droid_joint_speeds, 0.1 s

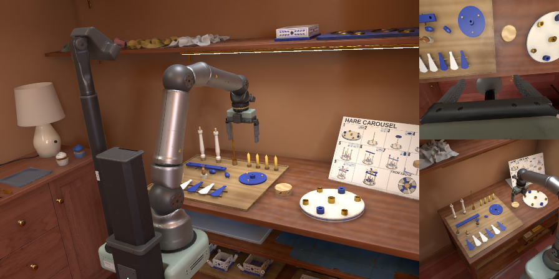R joints 12 12 7 98 -1 69 -4, 508 -46 1071, 1 0 -100, 0 -100 0, 110. Torso joints 469. Camera -850 -786 1594, 79 53 -32, 52 -85 -10

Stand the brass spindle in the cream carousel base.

[-0.16, 0.20, 0.07, -0.04, -0.06, -0.40, 0.15, 0.00, 0.000]
